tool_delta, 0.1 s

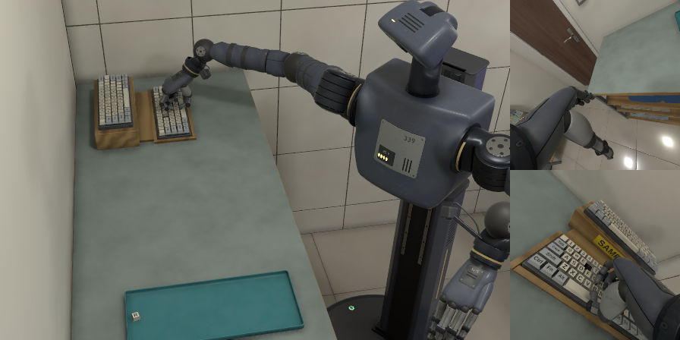R -249 1260 1977, 0 100 0, -97 0 -25, 6, tips 18 32 106, 18 62 108, 7 44 65, -10 42 58, -22 41 53. L 380 1061 922, 0 100 0, 68 0 74, 96, tips 15 12 123, 21 -106 124, 4 -106 125, -13 -107 122, -28 -104 102. Base. Camera 1284, 0 61 80, 100 -1 0

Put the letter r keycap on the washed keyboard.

Rt500500500i500500500m500500503r500500501l501499501 B500500500
